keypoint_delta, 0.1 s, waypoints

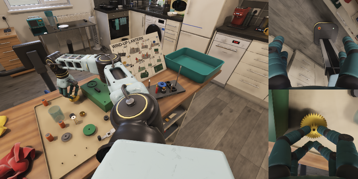R -366 508 533, -1 100 0, -46 0 -89, 10, tips 19 -12 130, 19 15 131, -19 5 130, -19 -6 130. L -301 283 -277, 0 100 0, 12 0 99, 112, tips 19 66 131, 19 -66 131, -19 -66 131, -19 66 131. Base. Head -83 41. Camera 564, 0 66 75, 100 0 0

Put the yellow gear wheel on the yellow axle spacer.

R567441517499500488503500509t500509497i500486494m500487493r500514494 L501500500500499500500499500 B500500500 E501500
